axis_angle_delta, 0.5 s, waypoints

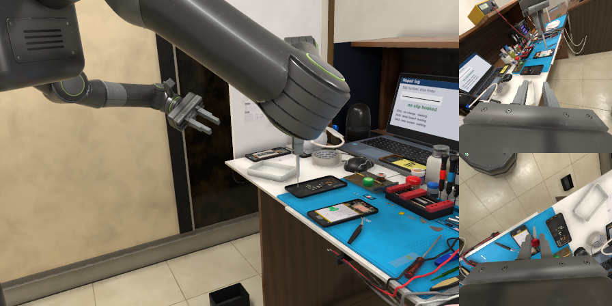R 410 -451 168, 17 5 -98, 92 35 18, 15. L 563 -173 169, -18 -91 -37, -77 37 -53, 30. Camera -392 -607 428, 88 35 -31, 35 -93 -7

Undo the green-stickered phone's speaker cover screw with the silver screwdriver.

right position: 3.3 6.0 0.6; rotation: -0.20 -0.19 0.96 57.4; gripper: 0.0
left position: 0.0 0.0 0.0; rotation: -0.75 -0.12 0.65 0.1
